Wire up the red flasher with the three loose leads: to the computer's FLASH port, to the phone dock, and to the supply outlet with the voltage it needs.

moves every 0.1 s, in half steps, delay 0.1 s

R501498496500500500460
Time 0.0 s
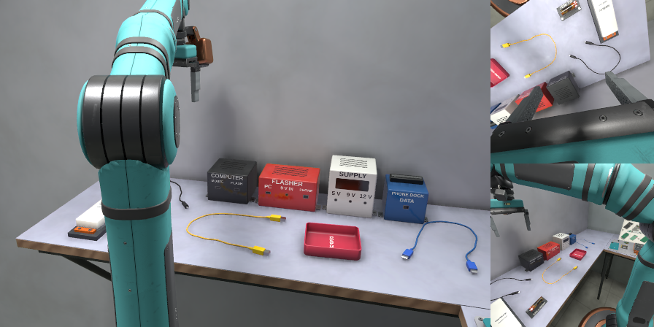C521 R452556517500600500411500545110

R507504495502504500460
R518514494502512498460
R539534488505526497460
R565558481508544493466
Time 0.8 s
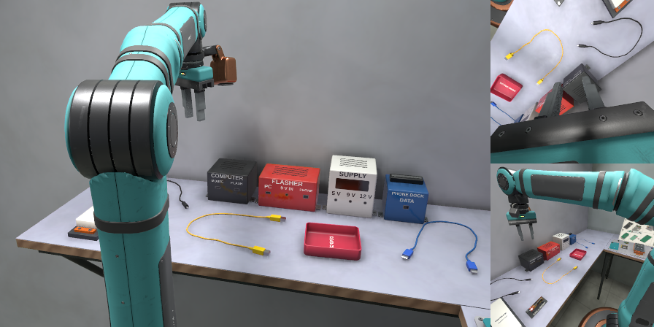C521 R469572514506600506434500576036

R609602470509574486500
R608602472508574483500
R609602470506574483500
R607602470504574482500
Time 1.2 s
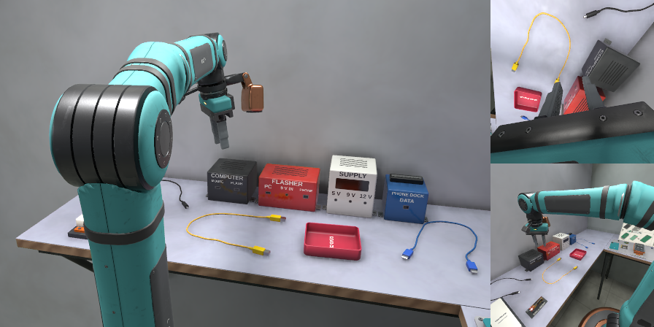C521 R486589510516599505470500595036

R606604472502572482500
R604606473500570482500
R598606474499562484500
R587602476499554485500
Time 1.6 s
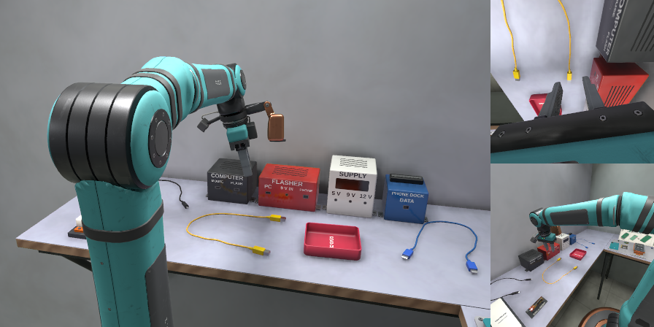C521 R502605506526597498508500600036

R570588480498540489500
R548568486498528491500
R529542490
hold
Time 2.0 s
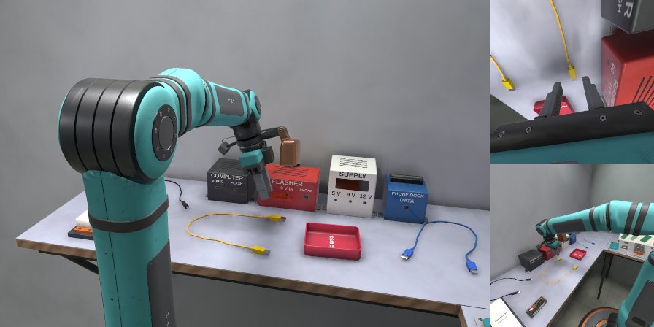C521 R512618503529595492526500596036

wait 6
R498496498
hold
hold
hold
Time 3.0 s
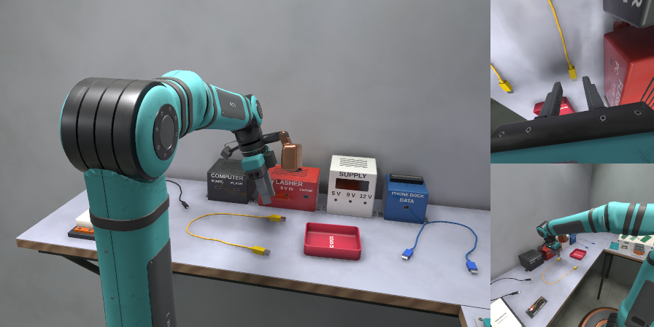C521 R512619503530595492527500596036

R500500498
R505510497
R507522495
R513540495
R516552493500502500500
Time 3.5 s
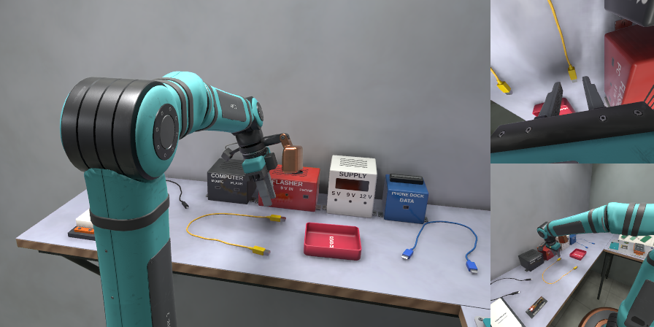C521 R513622503530595492527500596036

R516554493
R515548495
R511536496
R507524495
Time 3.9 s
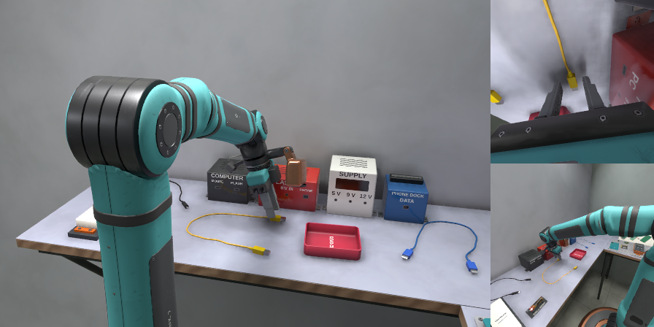C521 R516630502530595491528500596036

R505512497
hold
hold
R498500498500500500464
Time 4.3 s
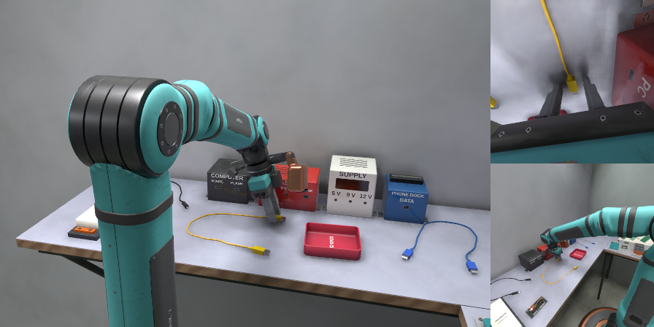C521 R517632502530595491528500596036

hold
hold
hold
hold
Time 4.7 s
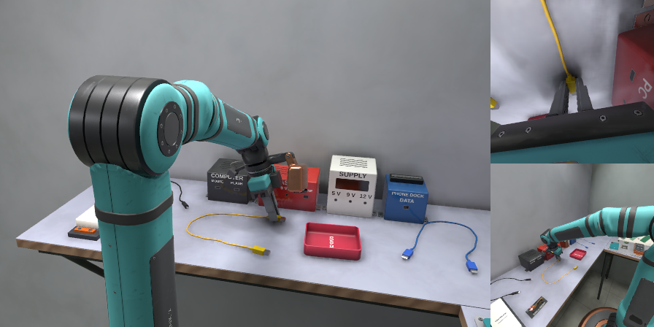C521 R516632502530595491528500596014

hold
R502484498500498500500
R508468500500492500500
R519440498500478500500
R527422498500460500500
R532424495500442498500
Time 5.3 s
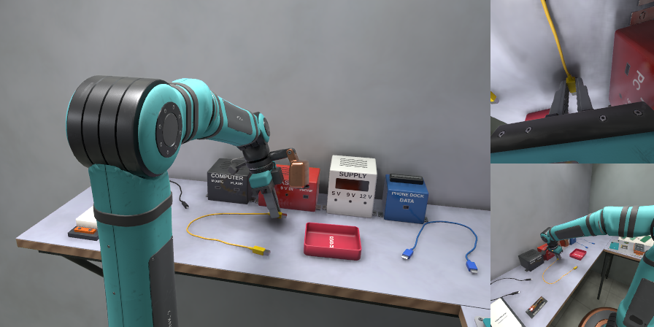C521 R518627502530595493522500598014

R533442491500428498500
R533464491502420498500
R531480488502416498500
R529492488503414497500
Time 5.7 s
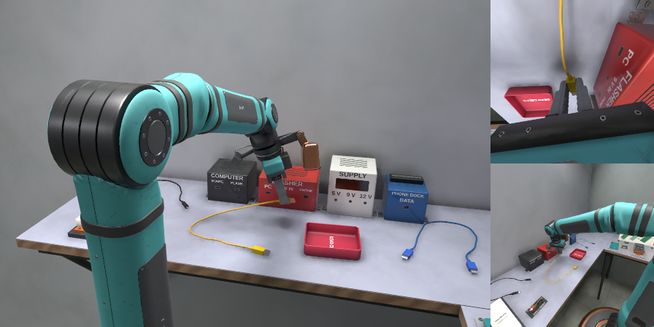C521 R523618501531595505483500599014

R529498490503414497500
R527504489503414497500
R528506492503414497500
R528508496503414497500
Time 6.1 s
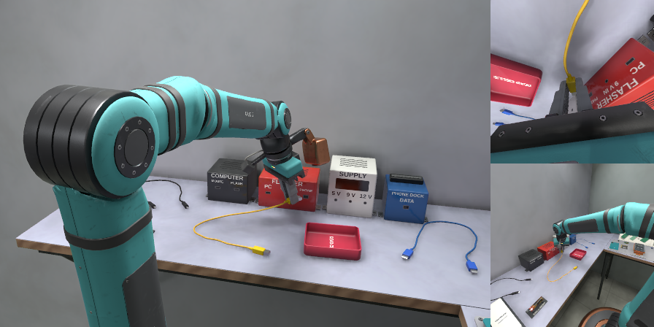C521 R528618500526595520440500580014

R527508500502416498500
R527512508502420498500
R527514516502426498500
R522514523502442498500
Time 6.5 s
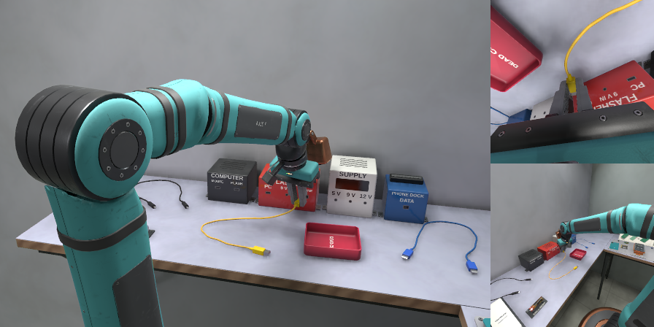C521 R532620500515594530411500545014

R515512526502460498500
R508508520
hold
hold
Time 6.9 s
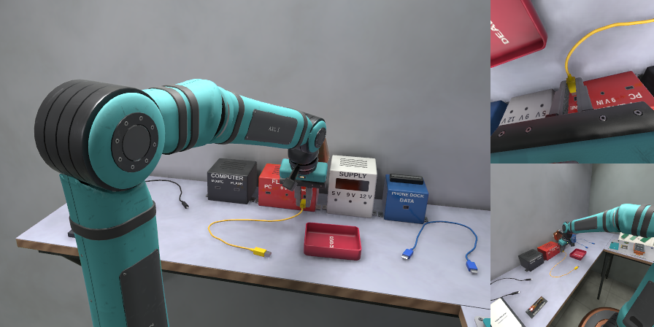C521 R535622504508594534403500525014

hold
R500498500
hold
hold
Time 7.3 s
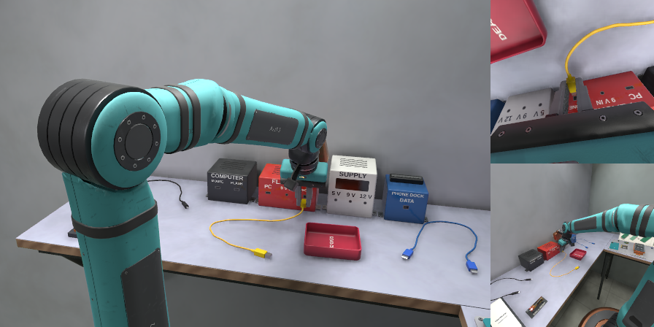C521 R535622505508594534403500524014

R501498506498498500500
R503498513498496500500
R504498517
R504498517
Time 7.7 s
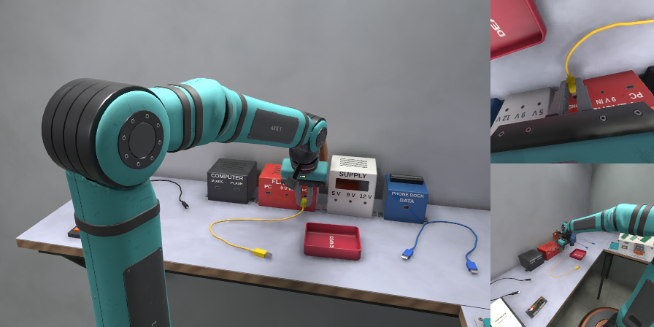C521 R536623506508594533403500523014

R503498515500498498500
R503498517
R504498519
R506498522
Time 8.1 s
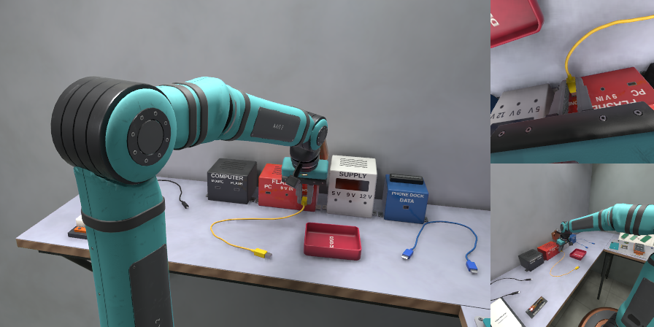C521 R536623509508594533403501522014

R505498524500500500500
R505498524
R505498524
R504498519
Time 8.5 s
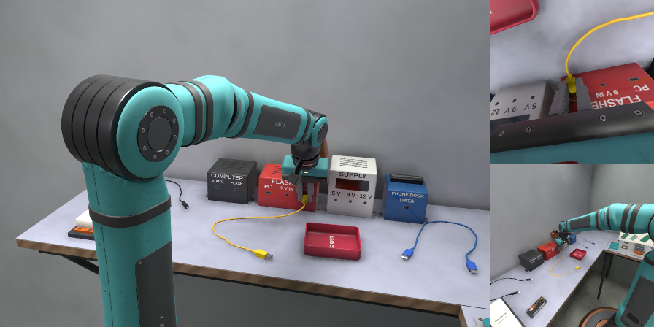C521 R537622511508595531403501522014

hold
hold
R503500513
R502500509
hold
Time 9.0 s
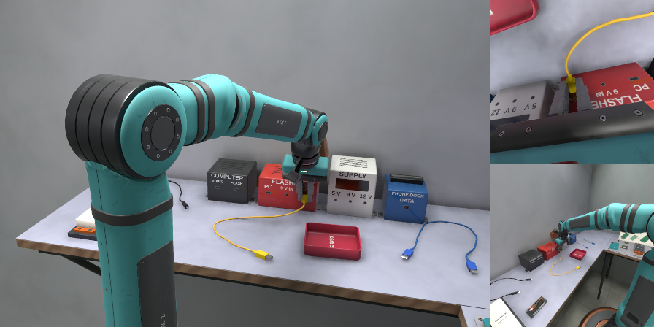C521 R537622511508595530403501523014

R502500509
hold
hold
R501500504
R500500502
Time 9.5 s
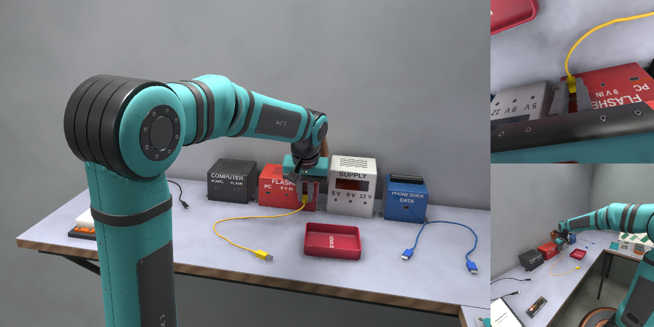C521 R537622511508595531403501523014

R500500500
R500498500504498499522
hold
hold
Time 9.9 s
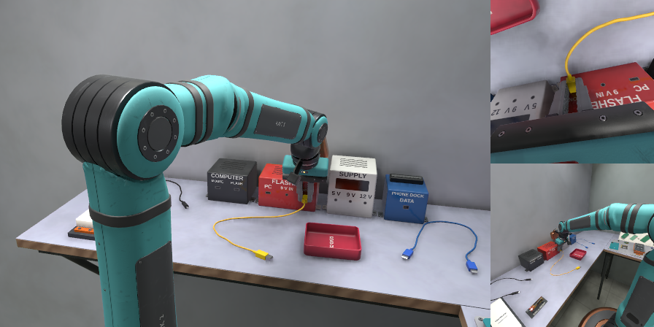C521 R537623512508594532402501522033

hold
hold
R498498498
hold
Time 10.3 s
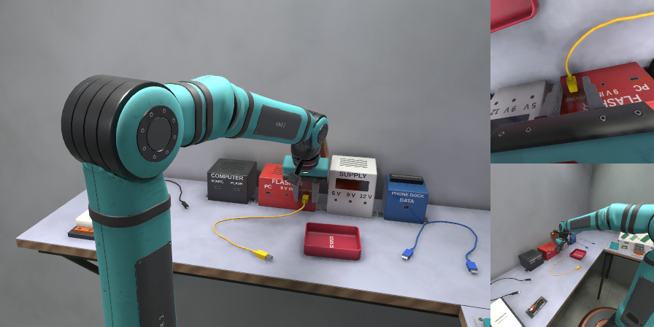C521 R537623512508594533402501522036

hold
R497484493
R495468487500504500500
R485444466500518500500
R472430447500538500500
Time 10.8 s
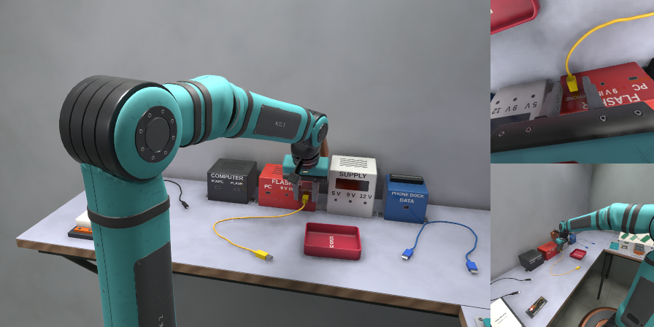C521 R536620510508594533403501523036

R458432430500560500500
R449446422498578500500
R445466421498588502500
R445480423498594502500
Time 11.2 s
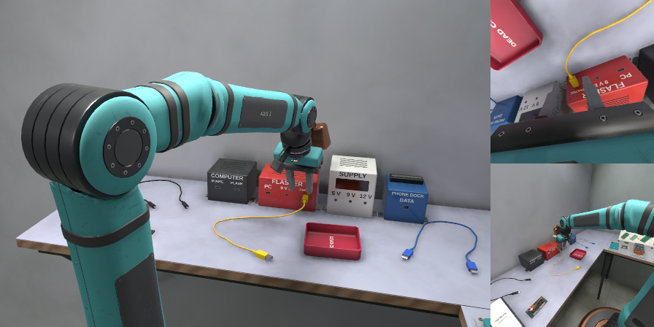C521 R530611500518594528415501553036

R447488425500596502500
R445492425500596502500
R447494425500596500500
R445498425500596502500
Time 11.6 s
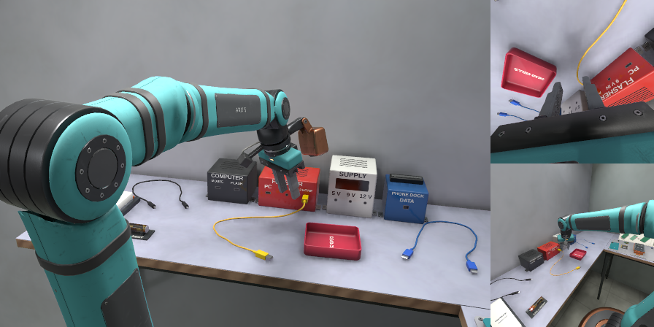C521 R522609488529595515453500588036

R445502425500596502500
R445504425500596502500
R443510424500596502500
R443516424500596502500
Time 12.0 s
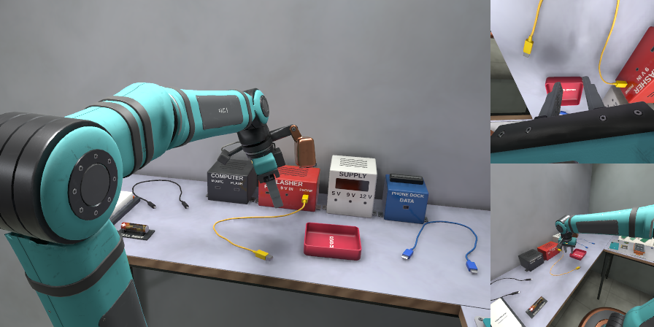C521 R513609476532595500503499600036

R443530424500590502500
R448540429500582502500
R457544444500560502500
R470540461498538502500
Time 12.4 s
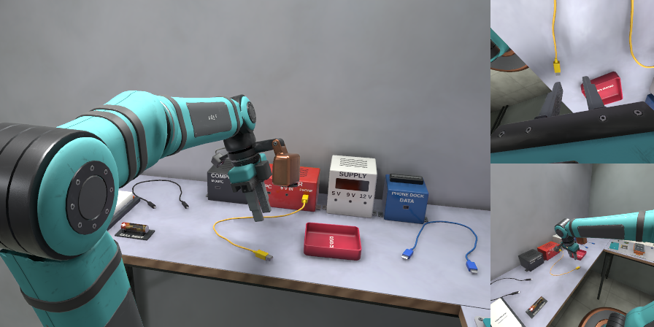C521 R505614464528595485550499587036

R484528480498520502500
R492514490
hold
R498500498500500502500
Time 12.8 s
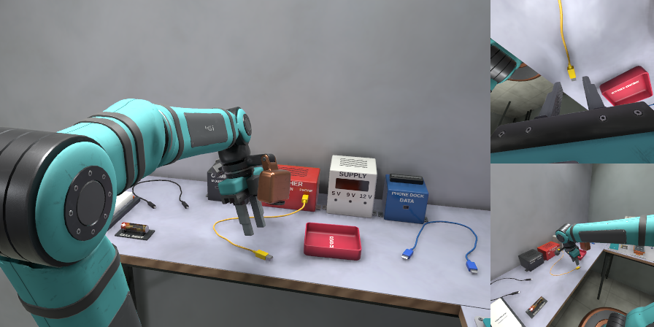C521 R502618461525595481560500580036

hold
hold
hold
R503510495
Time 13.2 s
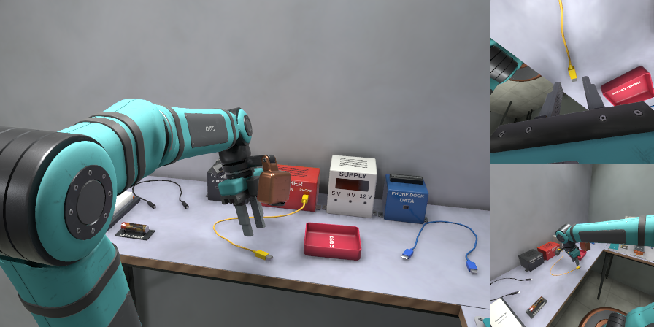C521 R502619461525595481560500580036

R506524493
R511542488
R515554487
R516556485
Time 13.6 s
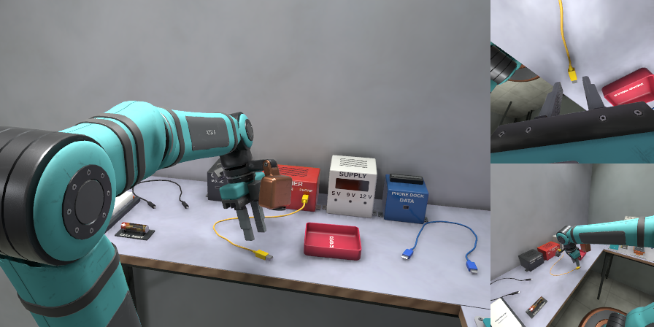C521 R504623460525595481560500580036

R513552486502498500500
R510538490
R506526493
hold
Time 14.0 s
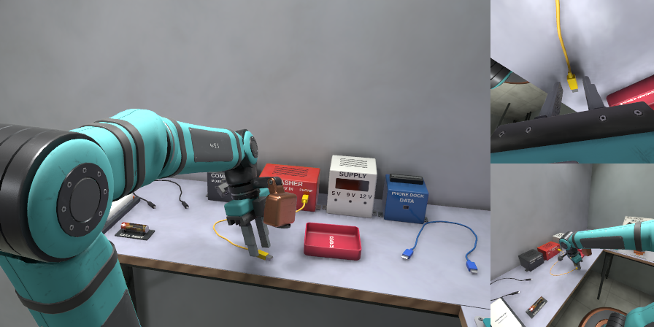C521 R506631458524595482559500581036

R501506496
hold
R500500498500500500464
hold
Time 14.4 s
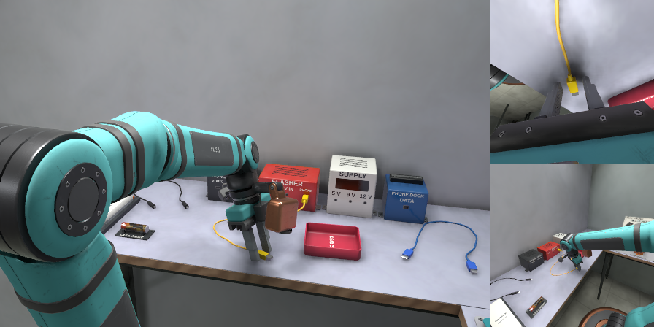C521 R506632458524595482559500581035

hold
hold
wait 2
R500482500
R500464500
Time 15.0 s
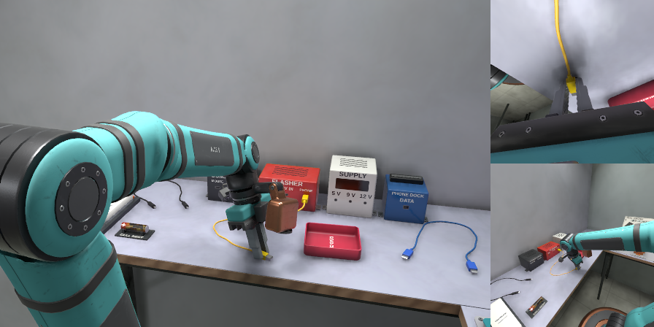C521 R506632458524595482559500581014

R504428499500496500500
R506398499500494500500
R508374500500492498500
R508362500500492498500
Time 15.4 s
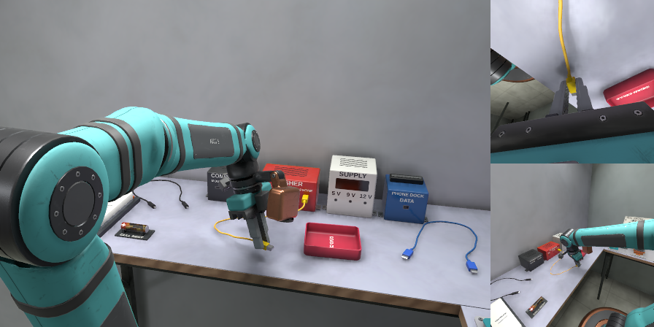C521 R507621458525595482558500582014

R508356500500492500500
R510352500500492500500
R518354504500486500500
R530358504500480500500
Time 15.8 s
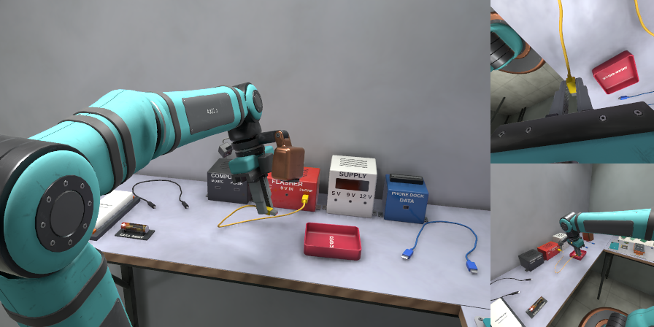C521 R508599459526595484554500584014

R553370509498466500500
R579386515498452498500
R606416519498436498500
R626444523500424498500
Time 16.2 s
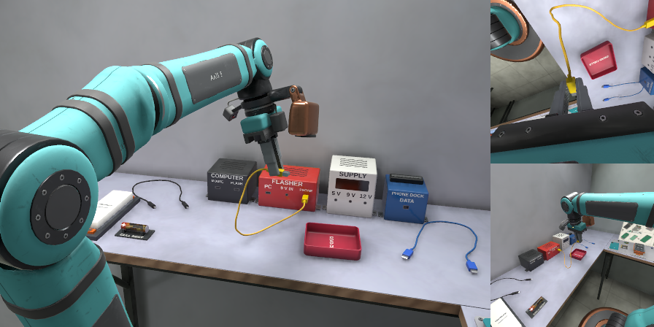C521 R517579461528595489536500593014

R638472525500418498500
R644488527501416496500
R646500527503416497500
R646506525503416497500
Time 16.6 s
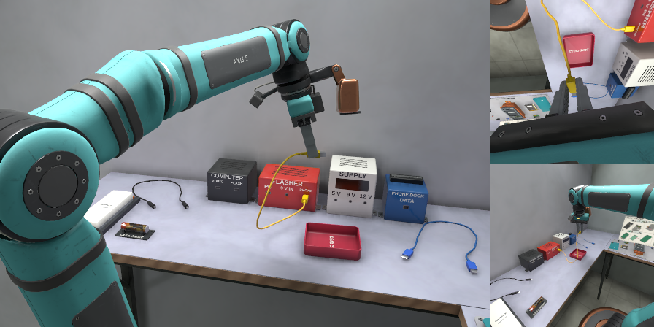C521 R538574465530595502493500600014

R644508525503416497500
R644508525503414497500
R644508527503416497500
R642512526503416497500
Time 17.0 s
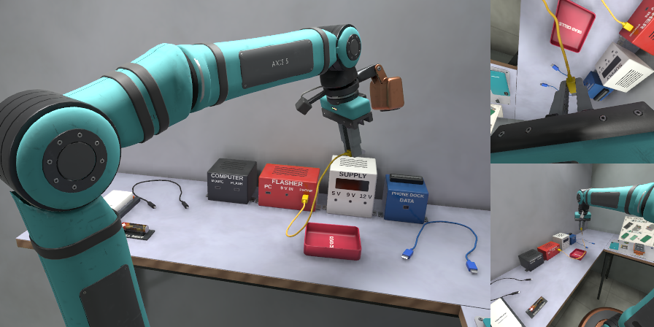C521 R561575470526595516449499586014

R639522528503418497500
R631536530500422498500
R618558533500430498500
R600580538500438498500
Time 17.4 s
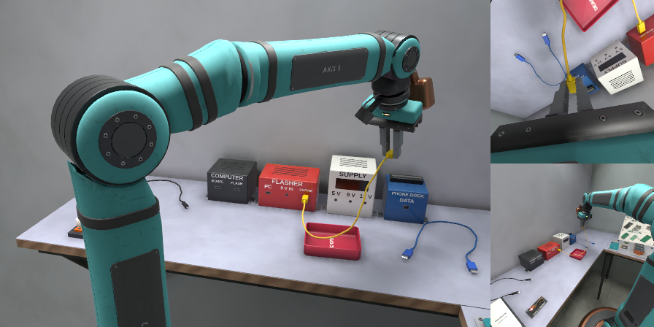C521 R582579475517595527417499556014

R578602539502450498500
R555618538502462498500
R533630538502476500500
R518632539500484500500
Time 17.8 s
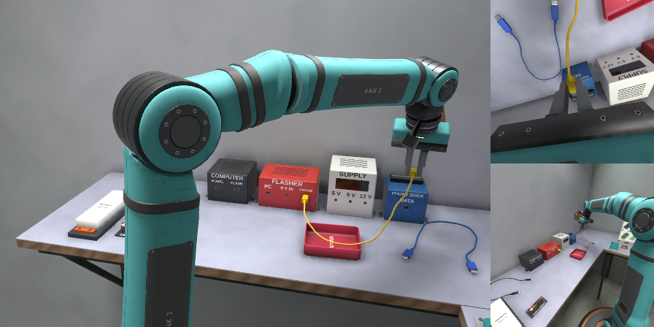C521 R595596482510595531405499531014

R511630535500490500500
R507618532500492498500
R503594525500494498500
R501566516
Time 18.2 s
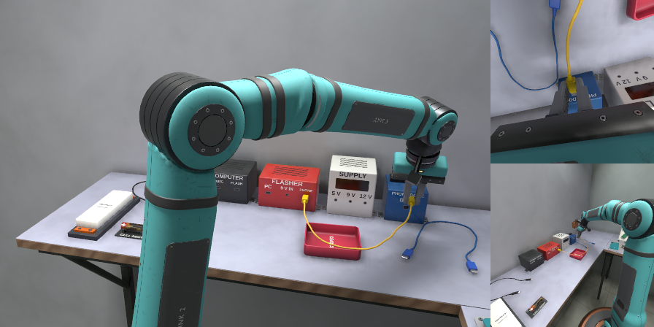C521 R598616488508595532403499525014

R498536510
R499516504500498500500
hold
hold
